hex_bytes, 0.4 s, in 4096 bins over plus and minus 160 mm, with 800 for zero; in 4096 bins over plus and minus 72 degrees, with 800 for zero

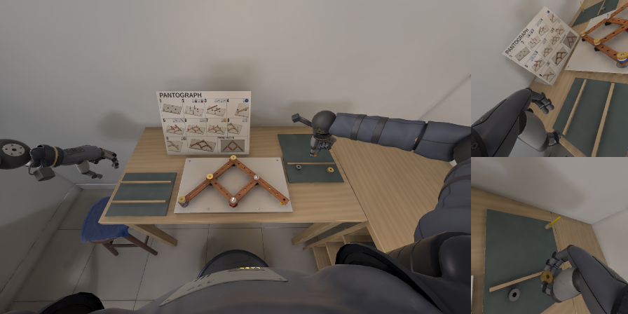R 347 541 437, 1 98 -21, 69 14 71, 18, tips 15 31 124, 24 63 125, 6 65 125, -10 43 56, -22 42 50. L -475 490 311, 0 100 0, -56 0 -83, 41, tips 15 -19 124, 24 -75 125, 6 -75 125, -10 -40 65, -21 -39 59. Base. Head -9 53. Camera 641, 0 80 61, 100 0 0

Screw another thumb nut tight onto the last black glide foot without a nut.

8826F87F77EE81864FF94800800800800800800800800800800800800800800800800800800800800800918800800800800800800800800800800800800800800800800800800800800
